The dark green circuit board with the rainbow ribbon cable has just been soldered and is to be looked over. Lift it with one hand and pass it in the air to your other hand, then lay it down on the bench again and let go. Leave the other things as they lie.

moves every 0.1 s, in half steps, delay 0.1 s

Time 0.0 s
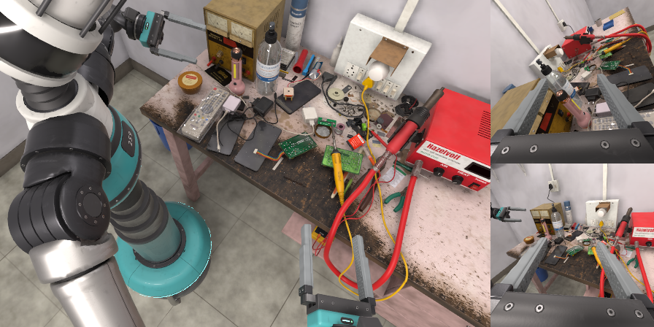C561 R534630285508515598596524489080e465644227 L469646413597518481475543413080e375668378

hold
Re496488491
Re489466477
Re489452470
Re489450472
R500500500e491454478
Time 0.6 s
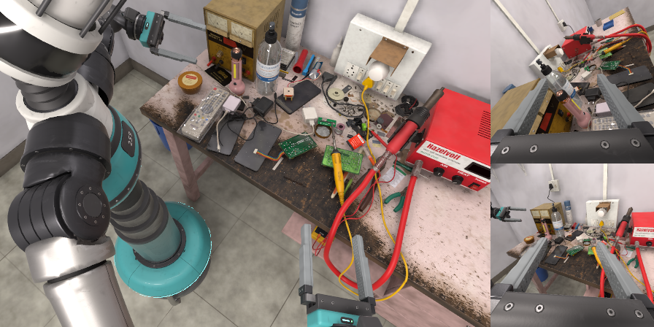C561 R534630285508515599596524489080e463635222 L469646413597517481475543413080e375668378

Re494454481
Re495456484
R500500500500498500500e499458488
R499500502e502464492
R500500500498500499500e499468493
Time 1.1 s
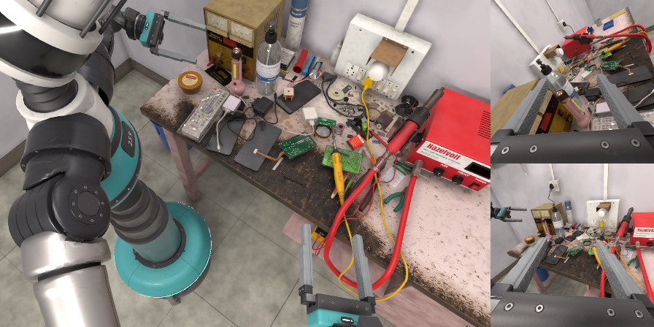C561 R534630285507515599596524489080e463626218 L469646413597517481475543413080e375668378

Re500476496
R499500502e502476496
Re504478497
Re501484498
Re501486498
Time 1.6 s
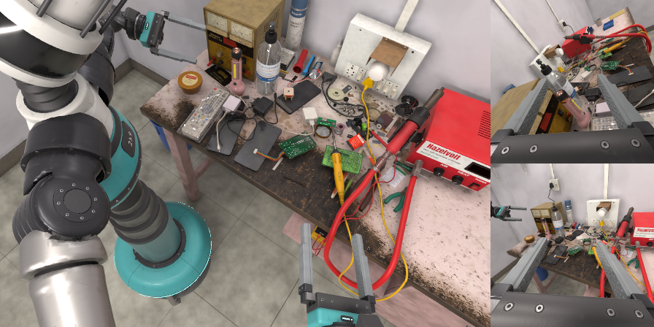C561 R534630285508515598596524488080e463618217 L469646413597518481475543413080e375668378

Re501486498
R499500502500498500500e507484499
Re504486500
hold
Re501488498
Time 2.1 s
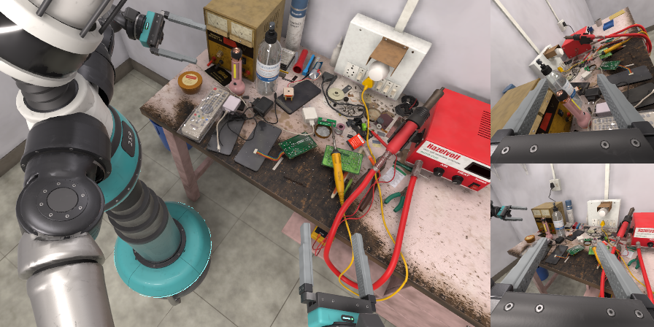C561 R534630285508515599596524489080e463615217 L469646413597518481475543413080e375668378

R500500500498500499500
Re502484501 Le501500498
hold
Re502486501 Le500502500
R498502499499500502500
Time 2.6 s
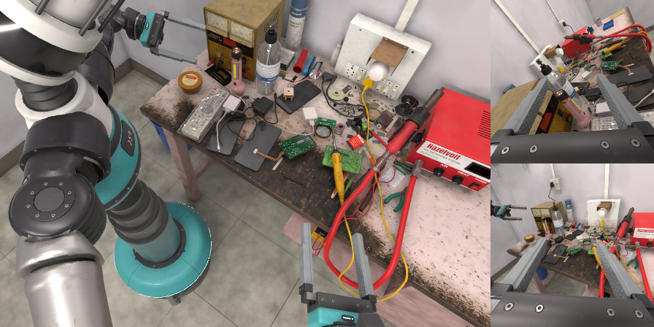C561 R534630285508515599597523489080e464611217 L469646413597518481475543413080e376668378

R500498500e502486501 Le500502500
hold
hold
hold
hold
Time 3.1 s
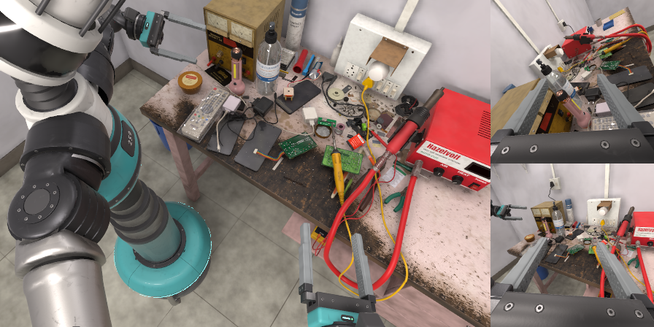C561 R534630285508515599596524489080e464609217 L469646413597518481475543413080e376668378

R500506518
R501514538498500499500
R501522561494504499500
R497530577492510498500
R494536587488516496500
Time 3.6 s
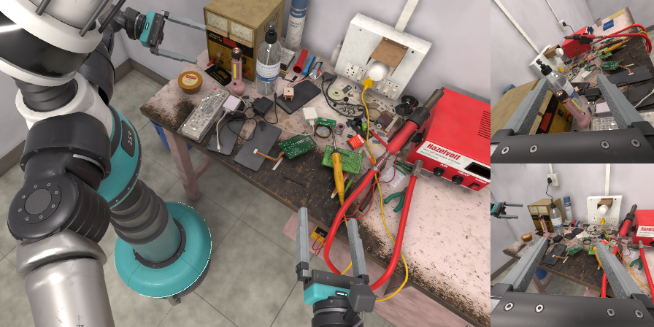C561 R534634295510518598596523486080e465609217 L469646413597518481475543413080e376668378

R493542589487522495500
R491544588484526496500
R489546584481528497500
R489538571484528496500e525480513 Le500502500
R486532558487524498500
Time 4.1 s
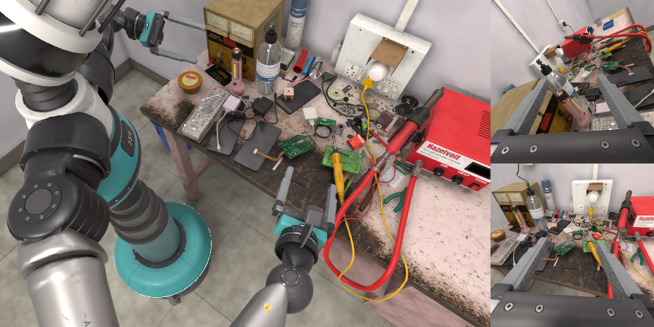C561 R531646319531532590591517463080e467610218 L469646413597518481475543413080e376668378

R484530557487522498500
R484536562485526499500e579422565
R482544563482530500500e593436590
R477556562481532502500e600474604
R476558564483532503500e598516612
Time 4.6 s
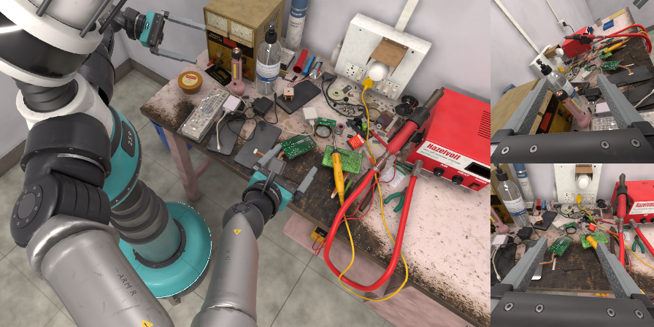C561 R526658337553545572578509438080e490594238 L469646413597518481475543413080e376668378

R474560565484530505500e586554618
R469564565484530505500e576566628
R473568562487528504500e557570639
R478570561491524504500e536566633 Le500500500
R488572554495520502500
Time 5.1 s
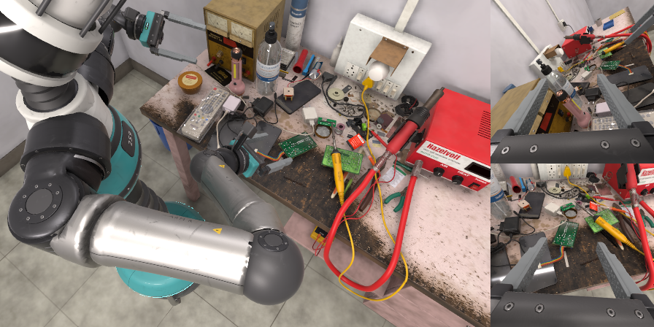C561 R519675353565556551561502420080e506607266 L469646413597518481475543413080e376668378

R497568546496514500500
R505554530498508499500
R510536516
R508516506
hold
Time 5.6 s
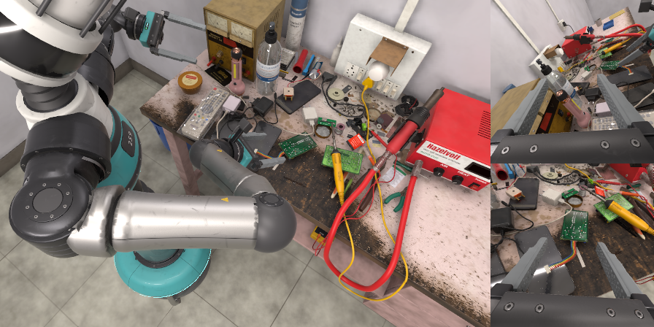C561 R519689361570557543553500415080e507621286 L469646413597518481475543413080e376668378

R500500500
R500500500
R502502501
R511508505500502500500
R520516510500504500500
R529522514499506502500
R533528514499506502500
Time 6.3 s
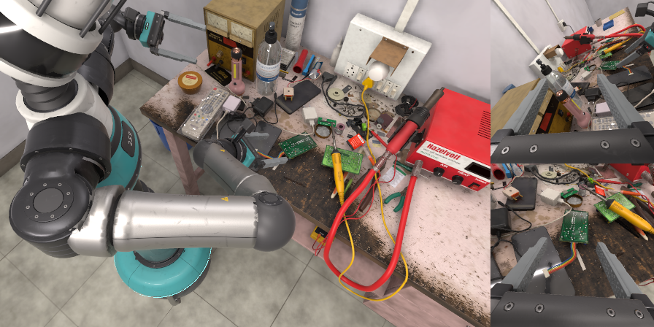C561 R522691362570557542552500414080e507622287 L469646413597518481475543413080e376668378

R535528515500504500500
R530526515
R526522515
R524518514
R521516513
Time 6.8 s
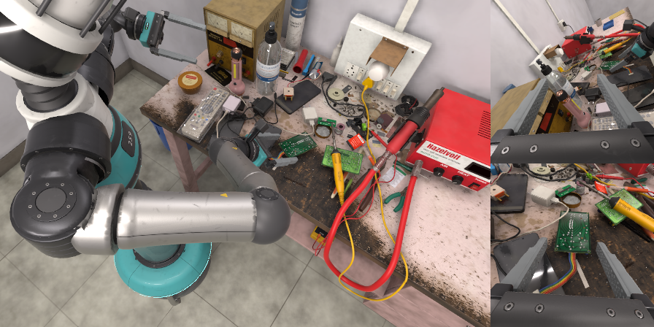C561 R531699367571558540549500413080e506627291 L469646413597518481475543413080e376668378

R516514508
hold
hold
R500500500500500500460
R500500500500502500460
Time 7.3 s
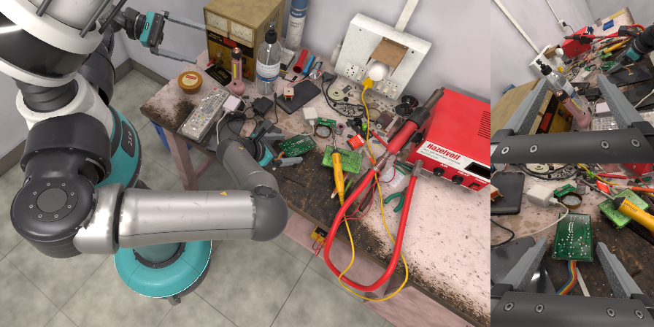C561 R534701369571558540549500413080e505628292 L469646413597518481475543413080e376668378

R500500500500500500460
R500498500500500500460
R500498500500500500490
R499500502500500500490
R500500500500500500490
